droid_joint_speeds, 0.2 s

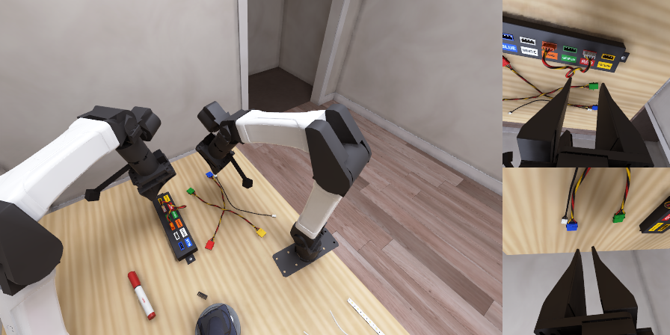R joints 21 -3 116 33 85 -5, 387 -160 903, 49 28 -83, -48 88 2, 15. L joints 41 29 64 79 85 -42, 369 50 935, 5 -16 -99, 99 12 3, 36. Camera -90 -37 1444, 60 -31 -74, -47 -88 0

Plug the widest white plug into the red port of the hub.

[-0.05, 0.61, -0.43, 0.08, 0.25, 0.48, 0.80, 0.00, 0.00, 0.00, 0.00, 0.00, 0.00, 0.52]
